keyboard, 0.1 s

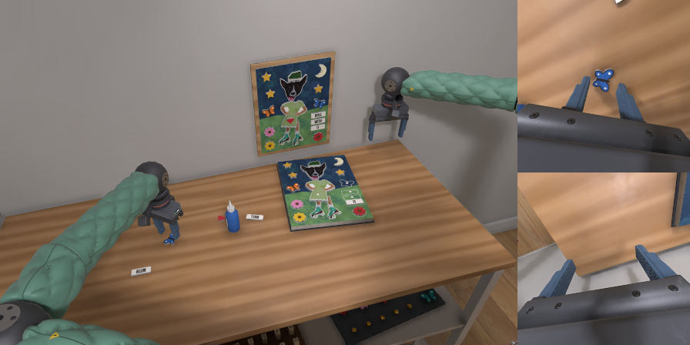R 408 752 1109, 0 100 0, -100 0 -9, 99. L -319 799 733, 0 100 0, -90 0 44, 44. Base. Camera 835, -4 63 78, 100 7 0

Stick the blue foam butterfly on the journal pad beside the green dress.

L> s1
